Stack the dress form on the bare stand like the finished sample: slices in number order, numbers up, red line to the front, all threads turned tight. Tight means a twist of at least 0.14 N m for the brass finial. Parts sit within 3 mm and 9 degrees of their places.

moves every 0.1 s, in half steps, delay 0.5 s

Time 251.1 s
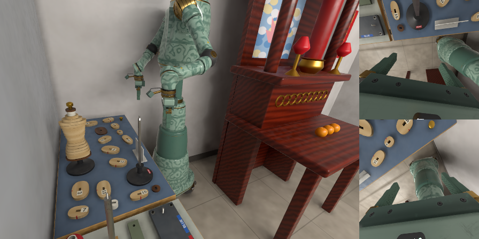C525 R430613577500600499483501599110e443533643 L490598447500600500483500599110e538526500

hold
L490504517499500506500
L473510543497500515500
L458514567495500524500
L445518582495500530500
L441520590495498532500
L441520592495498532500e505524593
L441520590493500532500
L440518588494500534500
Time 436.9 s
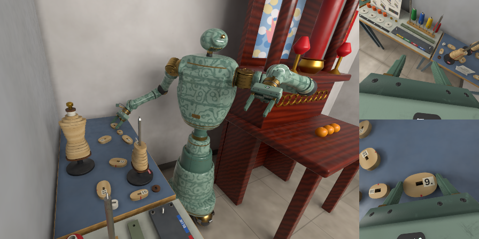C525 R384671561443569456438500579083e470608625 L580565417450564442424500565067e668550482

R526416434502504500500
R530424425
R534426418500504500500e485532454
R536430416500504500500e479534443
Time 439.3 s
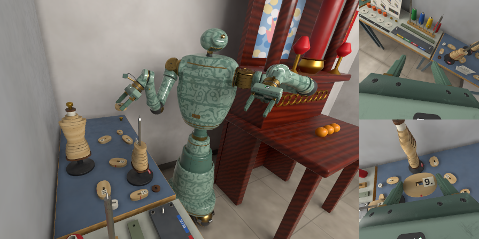C525 R427592472438571466451499587083e472612528 L580565417450565442424500565067e668550482

R572474420498494500500
R574480421496494499500e522450464
R563488436496494499500e515458474
R545494455498494499500e510470483
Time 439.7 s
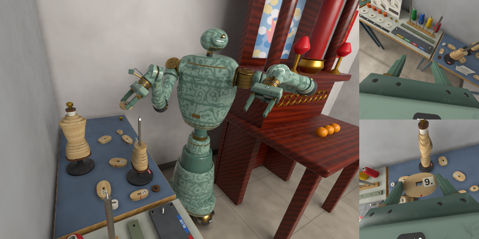C525 R441583453437570467452499588083e479600515 L580566417450565442424500565067e668549482

R523498476
R508502492
hold
R500500500
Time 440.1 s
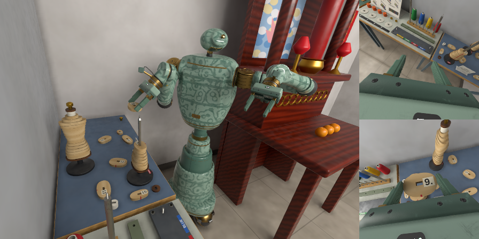C525 R456578436437569465450499587083e484589507 L581565417450564442424500565067e668549483

hold
hold
hold
R495516503500502500500
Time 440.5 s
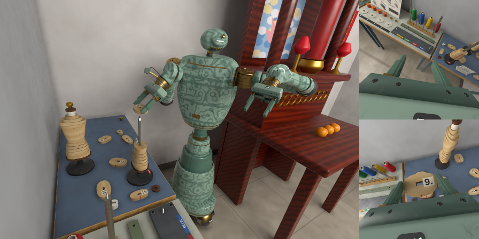C525 R461577431438569463448500586083e485587505 L580565417450564442424500565067e668549483

R492532502
R494538501500502502500
R497536503
R499534502
R500538500
R500552500
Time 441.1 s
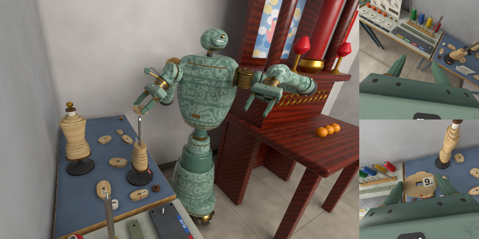C525 R460580431438569463449500586083e484589506 L581565417450564442424500565067e668549483

R498570500e480530521
R498590500e476534528
R498602500e477536532
R498600500e480532529
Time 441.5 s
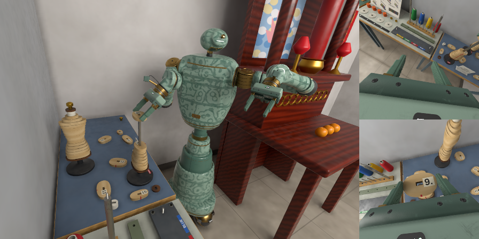C525 R460588431437569464449500586083e483593509 L581565417450564442424500565067e668549483

R498588500e485524522
R498564500e489516515
R498540500500500498516
R498518500
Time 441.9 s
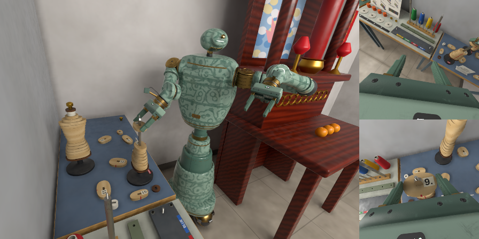C525 R460604431437569464450499586083e479600515 L580565417450564442424500565067e668549483

R498506500
hold
hold
hold
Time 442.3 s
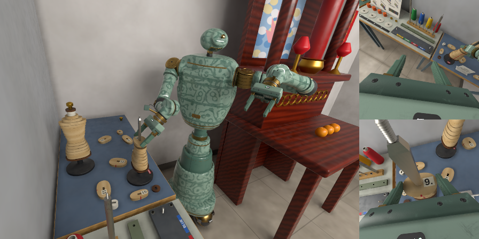C525 R460621431437569464450499586083e477604519 L581565417450564442424500565067e668550483

hold
R522478513500500500509
R546458528500498500500
R558446538500492500500
R553444543500484500500
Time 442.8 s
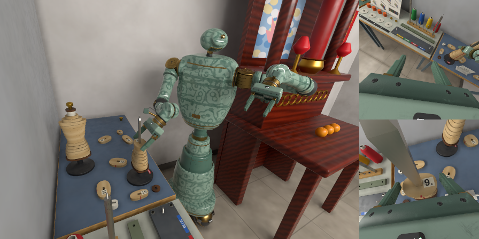C525 R459622431438569464449500586099e477604519 L580565417450564442424500565067e668550482

R529456547500474500500e501528531
R501472547500466500500e468530540
R480484548502464500500e450530551
R471492552502462500500
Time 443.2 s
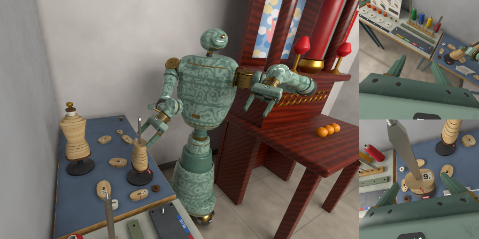C525 R467615436439569462447500585108e482607520 L581565417450564442424500565067e668550482

R463498554500462500500
R459502555500462500500
R455504555502462500500
R454508558502462500500e411498586
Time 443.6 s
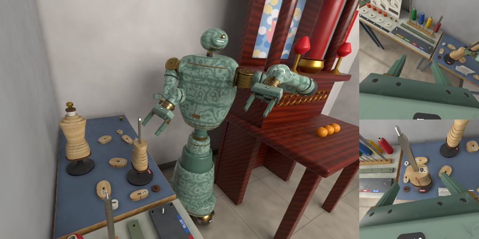C525 R469608446450570449429500570108e478614529 L580565417450564442424500565067e668549483

R454512558500462500500
R454514560500460500500
R455518562500460498500
R455520562501460498500
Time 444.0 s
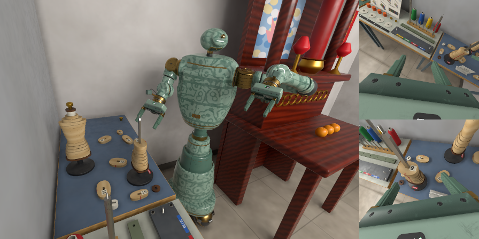C525 R461608458466570437412500547108e463618545 L580565417450564442424500565067e668549483

R453524562500462500500
R455526562500462500500e469462606
R458530565500462500500e480462599
R458532565500462500500e487462587
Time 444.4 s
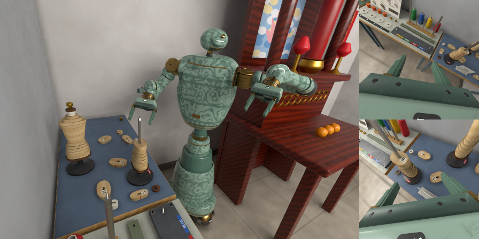C525 R452612470486570430402500520108e445614568 L580565417450564442424500565067e668549483

R458536565500460500500e494466573
R460538567500462500500e501474557
R462542568500462500500e505482546
R464546568500460500500e505486532
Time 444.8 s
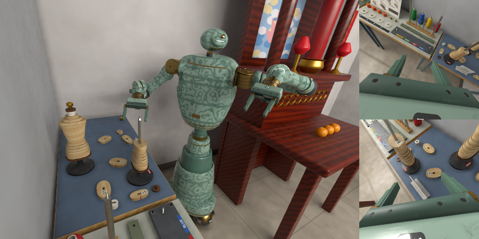C525 R442618484507570429400500491108e437605591 L580565417450564442424500565067e668549483

R466550567500460500500e505492519
R469554571500460500500
R469556571500462502500
R470558573500462502500
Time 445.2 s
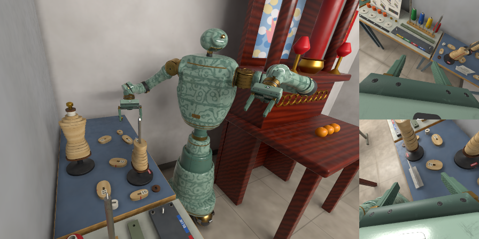C525 R433626499527569433407501463108e437599605 L580565417450564442424500565067e668550483

R472560572502460500500
R474562572502460500500
R472564572502460501500
R474564572500462502500
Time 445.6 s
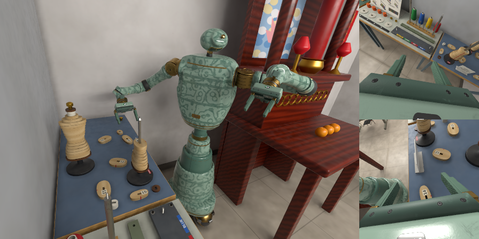C525 R426637514545569443421500438108e438598608 L580565417450564442424500565067e668550483

R479552560500468502500
R486540544502476501500
R491524525502486501500
hold
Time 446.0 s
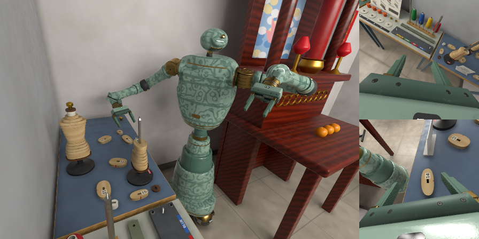C525 R420650530559569458443500418108e435597604 L580565417450564442424500565067e668550483

hold
hold
hold
hold
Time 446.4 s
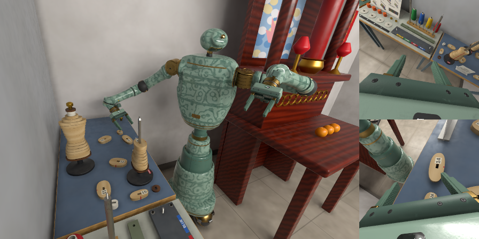C525 R416659539566569469458499409108e434598599 L580565417450564442424500565067e668550483

B503498500
B508495500
B513492500
B518488500
R500500500 B522485500
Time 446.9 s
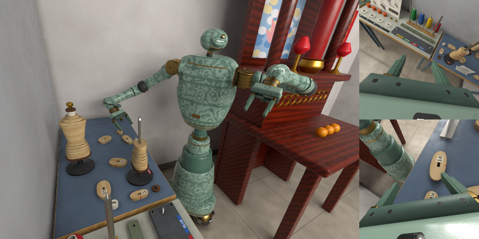C525 R416659539565569470458500409108e434598599 L580565417450564442424500565067e668550483

B526483500
B529481500
B531479500
B531478500
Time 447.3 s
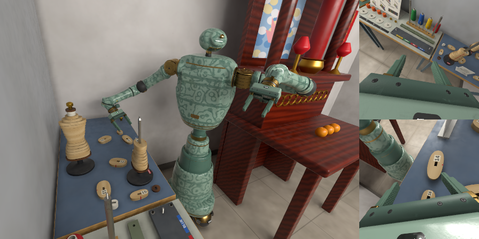C525 R412659537565569470458500409108e428598596 L576565414450564442424500565067e663550479

B532478501
B531480501
B529481500
B527482500
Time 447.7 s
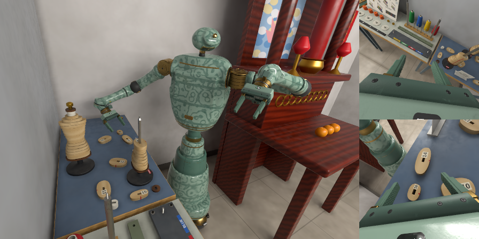C525 R400659530565569470458500409108e416598589 L564565407450564442424500565067e650550472

B523484500
B518488500
B514491500
B508495500
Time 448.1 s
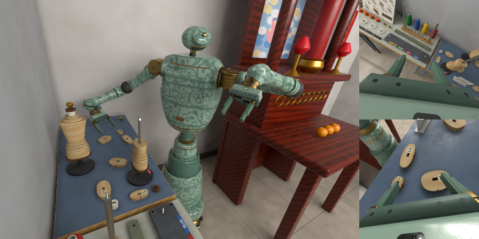C525 R386659521565569470458500409108e402598581 L550565399450564442424500565067e637550464

hold
hold
R521516495500502500500
R540536487500504500500
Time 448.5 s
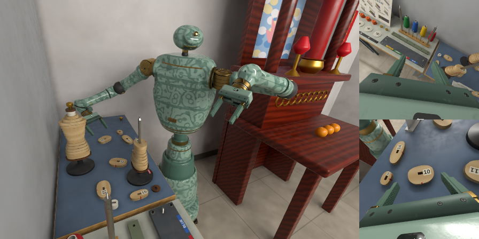C525 R376659516566569470458500409108e393598576 L540565393450565442424500565067e628550459

R547544483500504500500
R547544483
R538534485
R524522490
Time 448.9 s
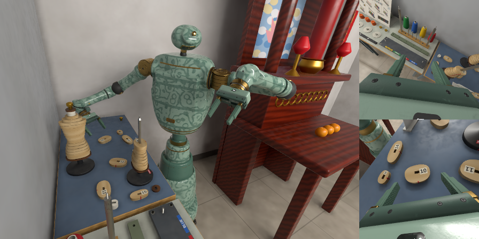C525 R375659515565569470458500409108e393599575 L540565393450564442424500565067e627550459

R511510495
hold
hold
R500500500500502500478
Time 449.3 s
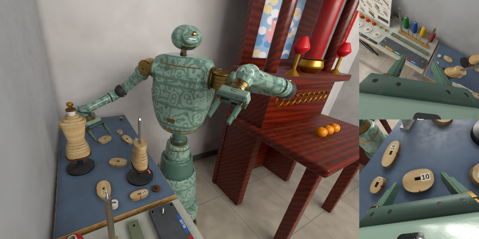C525 R385669511565569468456500410108e399606575 L540565393450564442424500565067e627550459

hold
hold
hold
hold
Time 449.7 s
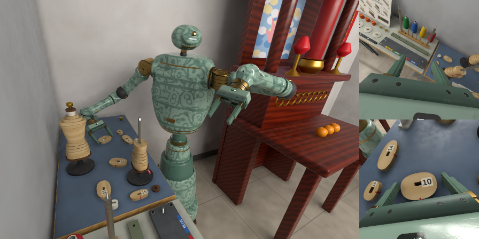C525 R388671510565569468456500410108e400606575 L539565393450564442424500565067e627550459

R500498502500500500496
R500492500
R500466498500502500500
R503436493500508500500
R513422476500520500500
R522418454500532500500
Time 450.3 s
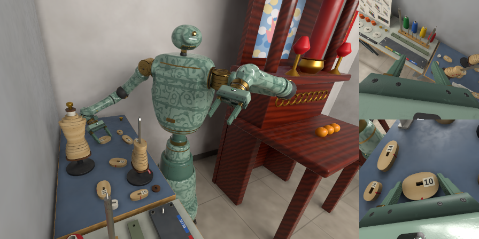C525 R388671510565569468456500410089e400606575 L540565393450564442424500565067e627550459

R529422438500536498500e511492528
R533430429498538499500
R537434422498540499500
R539438419498538499500
